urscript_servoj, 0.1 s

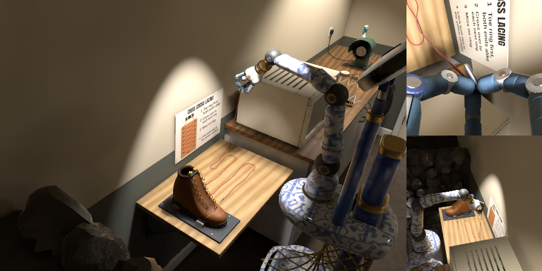R joints 2 1 -10 82 2 61 33, 559 -99 1271, 58 -10 -81, 55 -68 48, 3, tips 0 -9 133, 10 6 133, -8 3 133. Torso joints 503. Base. Camera -43 1437 2038, 39 -74 -54, -87 -49 5
servoj([0.0294, 0.0211, -0.1796, 1.4309, 0.0274, 1.0591, 0.5734])
rq_move(249)
set_thumb([0.000, -0.009, 0.133])
set_index([0.010, 0.006, 0.133])
set_middle([-0.008, 0.003, 0.133])
set_torso([0.503])
set_base([0.000, 0.000, 0.0000])

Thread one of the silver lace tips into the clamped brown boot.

servoj([0.0199, -0.0279, -0.1709, 1.4080, 0.0085, 1.0717, 0.8526])
rq_move(255)
set_thumb([0.000, -0.006, 0.130])
set_index([0.005, 0.002, 0.129])
set_middle([-0.003, 0.002, 0.130])
